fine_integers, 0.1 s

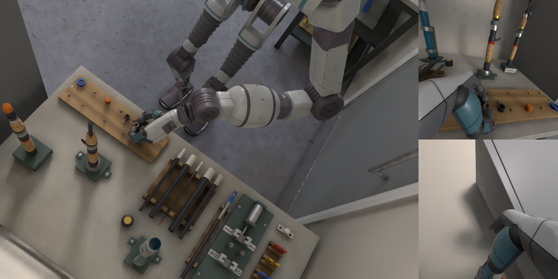R 586 -191 1483, 54 72 -43, 84 -48 25, 119, tips 21 -14 152, 30 130 154, 6 130 155. L 533 33 754, 17 -65 -74, -98 -21 -3, 8, tips 24 -37 134, 26 -78 135, 9 -54 93. Camera 930 294 1957, -41 -4 -91, -62 74 25
58565,-19105,148276,-19720,-13684,-14433,11900,2131,-1356,15192,2994,12956,15361,575,13025,15452,53261,3286,75392,20115,-16382,7984,845,2381,-3704,13356,2619,-7768,13538,854,-5410,9280

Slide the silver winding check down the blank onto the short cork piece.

58549,-19090,148288,-19722,-13683,-14435,11900,2125,-1353,15192,2996,12954,15362,572,13023,15453,53204,3318,75436,20112,-16383,7984,373,2351,-3950,13375,2619,-7268,13538,882,-5424,9277
